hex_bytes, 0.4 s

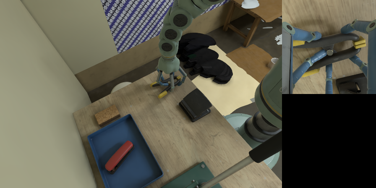R 47 746 517, 0 100 0, 72 0 -69, 66, tips 0 -35 191, 45 -15 191, 28 39 191, -20 28 191, -9 -3 184. Camera 774, -11 84 53, 99 13 0

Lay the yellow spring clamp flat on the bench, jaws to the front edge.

7FC80B87A800800800B85800800800800800800800800800800800800800800800
